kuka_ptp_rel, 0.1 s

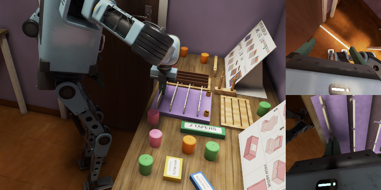R joints 82 74 -103 127 -116 68 7, 303 -334 848, 0 1 -100, 79 -61 0, 3. L joints -36 8 -10 109 0 -25 3, 138 196 638, 52 -16 -84, -18 -98 7, 110. Torso joints 491. Base. Camera -141 -1168 1447, 32 77 -55, 93 -37 3

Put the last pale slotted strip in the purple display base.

R: PTP_REL {A1 -0.17, A2 -0.05, A3 -0.06, A4 -0.16, A5 -0.14, A6 -0.21, A7 0.06}
R: GRIP(0.0)
